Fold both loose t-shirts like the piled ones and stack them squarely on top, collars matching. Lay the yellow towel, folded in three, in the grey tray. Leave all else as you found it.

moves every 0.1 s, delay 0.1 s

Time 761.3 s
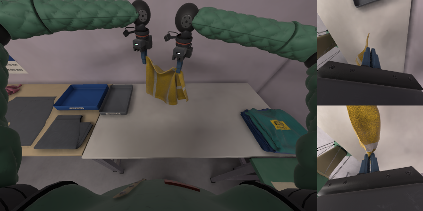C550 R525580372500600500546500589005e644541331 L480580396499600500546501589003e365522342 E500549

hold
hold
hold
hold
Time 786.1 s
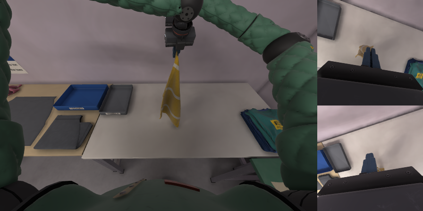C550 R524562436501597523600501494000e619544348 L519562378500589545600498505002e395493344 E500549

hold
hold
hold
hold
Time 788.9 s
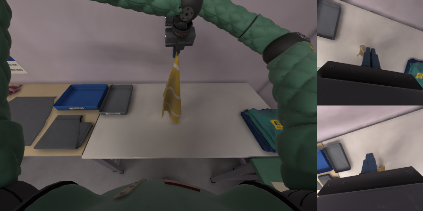C550 R524562436501597523600501494000e619544348 L519562378500589545600498505002e395493344 E500549

hold
hold
hold
hold
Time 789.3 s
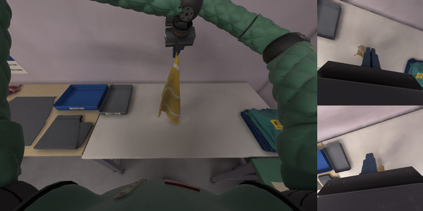C550 R524562436501597523600501494000e619544348 L519562378500589545600498505002e395493344 E500549

hold
hold
hold
hold
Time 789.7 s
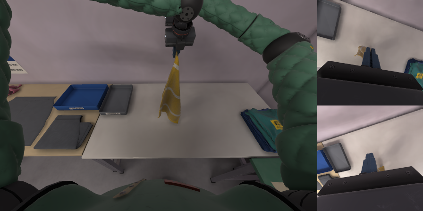C550 R524562436501597523600501494000e619544348 L519562378500589545600498505002e395493344 E500549

hold
hold
hold
hold
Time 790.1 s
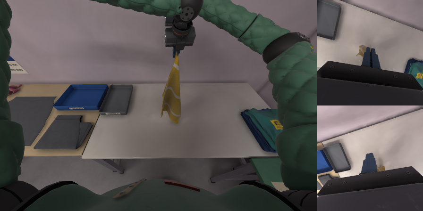C550 R524562436501597523600501494000e619544348 L519562378500589545600498505002e395493344 E500549

hold
hold
hold
hold
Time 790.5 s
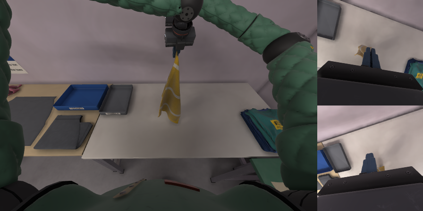C550 R524562436501597523600501494000e619544348 L519562378500589545600498505002e395493344 E500549

hold
hold
hold
hold
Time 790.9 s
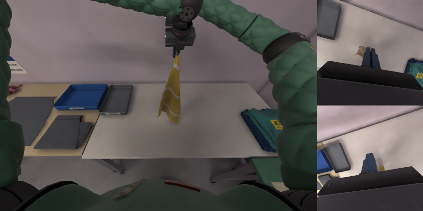C550 R524562436501597523600501494000e619544348 L519562378500589545600498505002e395493344 E500549

hold
hold
hold
hold
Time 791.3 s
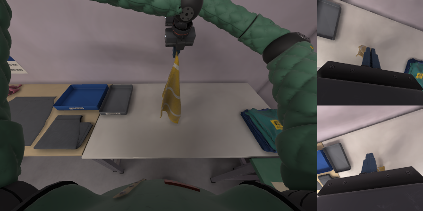C550 R524562436501597523600501494000e619544348 L519562378500589545600498505002e395493344 E500549

hold
hold
hold
hold
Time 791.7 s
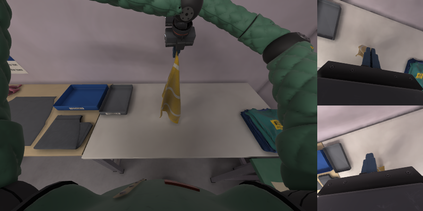C550 R524562436501597523600501494000e619544348 L519562378500589545600498505002e395493344 E500549

hold
hold
hold
hold
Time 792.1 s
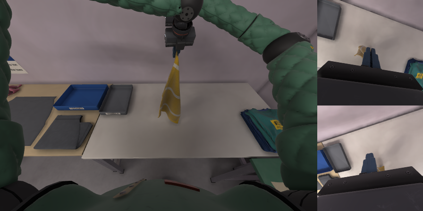C550 R524562436501597523600501494000e619544348 L519562378500589545600498505002e395493344 E500549

hold
hold
hold
hold
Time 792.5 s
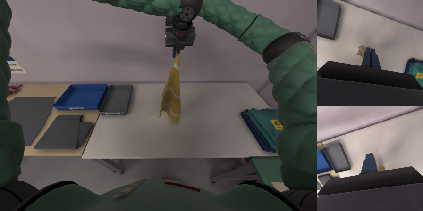C550 R524562436501597523600501494000e619544348 L519562378500589545600498505002e395493344 E500549

hold
hold
hold
hold
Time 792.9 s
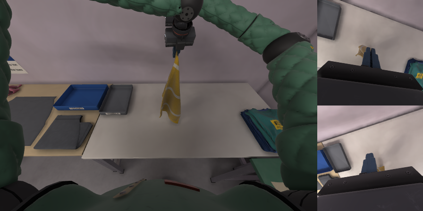C550 R524562436501597523600501494000e619544348 L519562378500589545600498505002e395493344 E500549

hold
hold
hold
hold
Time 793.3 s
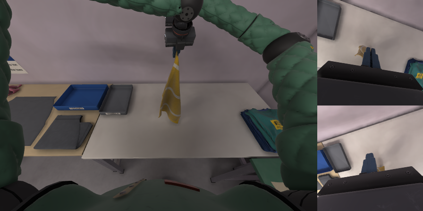C550 R524562436501597523600501494000e619544348 L519562378500589545600498505002e395493344 E500549

hold
hold
hold
hold
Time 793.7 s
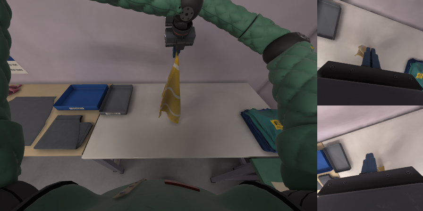C550 R524562436501597523600501494000e619544348 L519562378500589545600498505002e395493344 E500549

hold
hold
hold
hold
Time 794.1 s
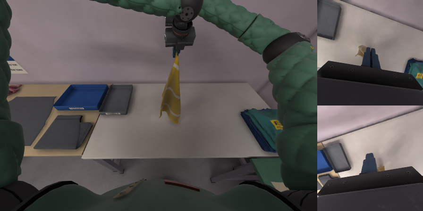C550 R524562436501597523600501494000e619544348 L519562378500589545600498505002e395493344 E500549

hold
hold
R507500495498503504510 L496493499500504500500
R514502491497507507500 L494489498500507501500
R519503490496509509500 L493486498500508501500
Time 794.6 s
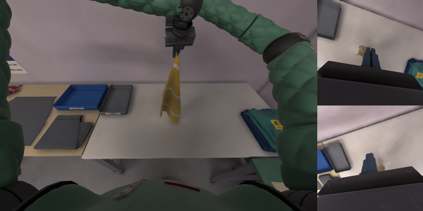C550 R526563435498598522600504491009e622547346 L519561378501589545600498501002e393493343 E500549

R518501490496509509505 L494487498500508501500
R519503490496509509500 L493487499500509500500
R519503490496509509505 L493487499500509500500
R517503490496508509500 L492487498500508500500
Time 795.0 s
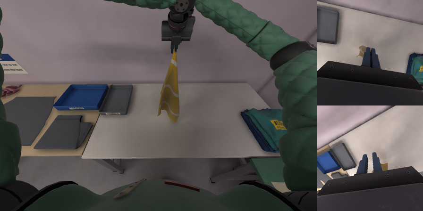C550 R534565431488598518596516478020e631552341 L516556378506589545599499490002e387494341 E500549

R518502491496508509505 L493486498501508501500
R518502491496509509500e516512489 L493486499501508501500
R518502490496509509505 L493486499500509500500
R518502491496508509500 L493487498500509500500
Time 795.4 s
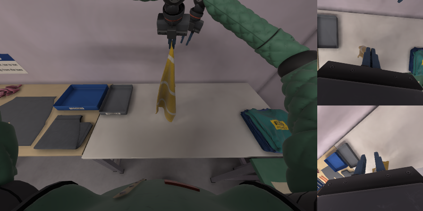C550 R543567427475596514589528463030e640557335 L513551378511589544597500476002e382494339 E500549

R516503491495508509500 L493488498500509500500e490505497
R509505488494508508500 L492491499500510500500e490508498
R502507485493508507504 L492494499500512500500e487513500
R497508483493508506500 L492497498500513500500e486517501
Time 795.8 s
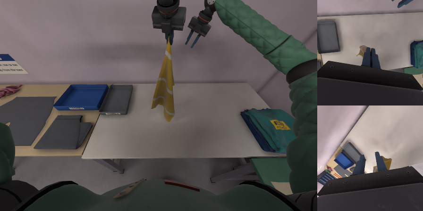C550 R547569423465593510580535451034e646562330 L511547379517589542593500463002e376496337 E500549

R496508484493508506500 L492497498500514500500e487516501
R497509484493508506500 L492498498500514500500
R497508484493507506504 L492497498500514500500
R498508484493507506500 L493497498500513500500
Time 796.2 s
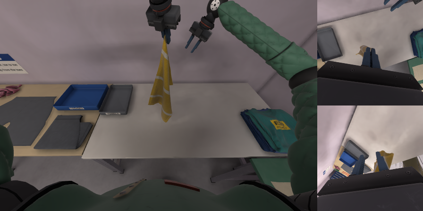C550 R546574417458591506570536439038e650566326 L508547378525589538584500445002e370500336 E500549

R498508483492507506500 L493496498500513500500
R498508484492508506500 L493497498500514500500
R497508484493508506504 L492497498500514500500
R496509484493507506500 L491497498500513500500
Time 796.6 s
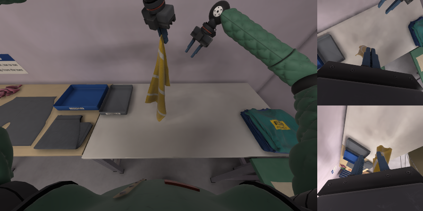C550 R546578411451587501560535428042e653571322 L505546378532589532572500430002e365506335 E500549

R497508485493507506500 L492497498500512500500e492513500
R497504490495504504500 L495498498500508500500
R499500495e499501501
Re496500504 L499498498
